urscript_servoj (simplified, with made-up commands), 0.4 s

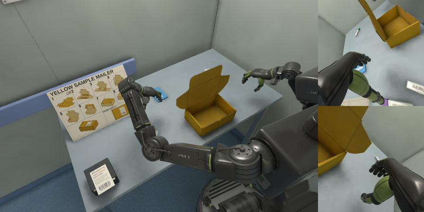R joints 30 39 -10 132 47 -94 21, 445 -204 932, 17 7 -98, 92 34 18, 63, tips 15 8 124, 21 85 125, 4 86 125, -12 86 121, -27 88 109. L joints 64 47 -30 65 90 -101 -61, 535 361 938, 0 -1 -100, -30 95 -1, 96, tips 15 12 123, 21 -106 124, 4 -106 125, -13 -106 122, -27 -101 104. Torso joints 340. Base. Camera -108 543 1687, 62 -21 -75, -38 -92 -5
right: servoj([0.5221, 0.6844, -0.1817, 2.3078, 0.8248, -1.6438, 0.3692])
right: rq_move(88)
right: set_thumb([0.015, 0.008, 0.124])
right: set_index([0.021, 0.085, 0.125])
right: set_middle([0.004, 0.086, 0.125])
right: set_ring([-0.012, 0.086, 0.121])
right: set_little([-0.027, 0.088, 0.109])
left: servoj([1.1206, 0.8252, -0.5206, 1.1267, 1.5688, -1.7589, -1.0671])
left: rq_move(0)
left: set_thumb([0.015, 0.012, 0.123])
left: set_index([0.021, -0.106, 0.124])
left: set_middle([0.004, -0.106, 0.125])
left: set_ring([-0.013, -0.106, 0.122])
left: set_little([-0.027, -0.101, 0.104])
set_torso([0.340])
set_base([0.000, 0.000, 0.0000])

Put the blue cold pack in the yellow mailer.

right: servoj([0.5178, 0.6883, -0.1752, 2.3208, 0.8285, -1.6479, 0.3745])
left: servoj([1.1128, 0.8346, -0.5144, 1.1473, 1.5753, -1.7590, -1.0575])
left: set_ring([-0.013, -0.107, 0.122])
left: set_little([-0.028, -0.104, 0.102])
set_base([0.082, 0.011, -0.0722])
